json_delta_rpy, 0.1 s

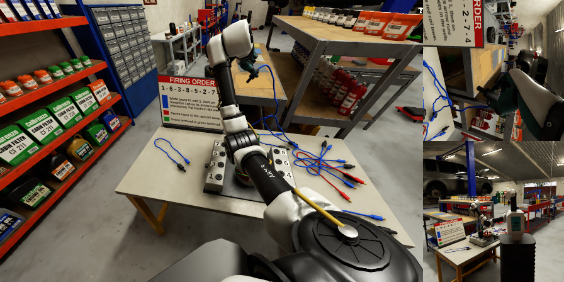R 535 -515 438, -17 -73 -66, 97 -25 2, 6, tips 16 32 123, 16 62 125, 7 45 63, -10 43 56, -22 42 51. Base. Head -30 42. Camera 78 -46 651, 62 -37 -69, -50 -87 1

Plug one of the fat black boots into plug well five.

{"arm": {"position": {"x": -4.7, "y": 2.4, "z": 16.3}, "rotation": {"roll": -1.5, "pitch": 0.7, "yaw": 1.0}, "grip": 0.00}}
